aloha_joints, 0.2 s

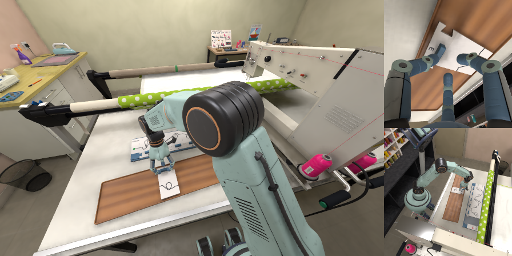R joints -29 29 92 1 63 -156, 390 248 60, -24 -2 -97, -97 -7 24, 35, tips 0 -26 147, 22 13 147, -22 13 147. Torso joints 229. Base. Head -14 44. Camera 55 190 630, 70 -17 -70, -24 -97 0
[-0.499, 0.505, 1.610, 0.020, 1.104, -2.722, 0.25, 0.000, -0.026, 0.147, 0.022, 0.013, 0.147, -0.022, 0.013, 0.147, 0.229, 0.000, 0.000, 0.000, -0.244, 0.769]

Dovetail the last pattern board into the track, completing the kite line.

[-0.494, 0.524, 1.607, 0.020, 1.088, -2.726, 0.25, 0.000, -0.026, 0.147, 0.022, 0.012, 0.147, -0.022, 0.013, 0.147, 0.229, 0.000, 0.000, 0.000, -0.244, 0.769]
